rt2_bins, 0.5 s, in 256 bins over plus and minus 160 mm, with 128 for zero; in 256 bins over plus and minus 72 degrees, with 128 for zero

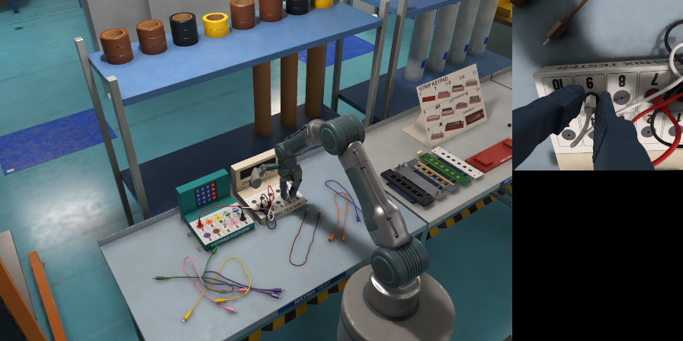R 647 -51 67, 8 -3 -100, 39 92 1, 17. Base. Camera -483 817 1347, 65 -42 -63, -56 -82 -3

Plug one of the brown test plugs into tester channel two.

0 111 122 184 138 140 161 164 128 128 128
